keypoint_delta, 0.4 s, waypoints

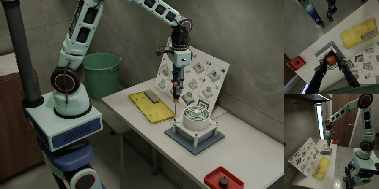R 148 701 1159, 0 100 0, -28 0 96, 31. Base. Camera 955, 0 54 84, 100 0 0

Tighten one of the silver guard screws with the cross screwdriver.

R499505498473500535528500469 B500500500
